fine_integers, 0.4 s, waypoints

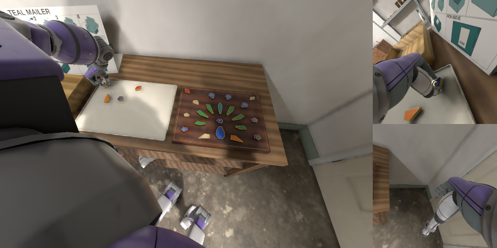R 401 -359 342, 1 0 -100, 99 -17 1, 96, tips 15 -12 123, 21 106 124, 4 106 125, -13 107 122. L 272 707 24, 0 0 -100, 63 -77 0, 12, tips 15 -27 124, 15 -63 125, 6 -44 68, -10 -41 59. Base. Head 37 62. Camera 137 39 517, 38 29 -88, 61 -79 0
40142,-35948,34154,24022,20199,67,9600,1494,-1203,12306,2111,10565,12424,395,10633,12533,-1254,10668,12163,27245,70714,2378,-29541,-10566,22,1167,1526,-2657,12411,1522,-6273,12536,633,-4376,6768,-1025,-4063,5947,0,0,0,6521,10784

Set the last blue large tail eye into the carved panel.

40140,-35943,34159,24021,20199,67,9600,1492,-1200,12307,2112,10562,12425,393,10631,12533,-1256,10666,12164,28076,68747,6135,-30125,-8744,16,0,1718,-4534,11904,1815,-4507,11915,636,-4378,6372,-1025,-4168,5673,-5,2,1,6503,10771
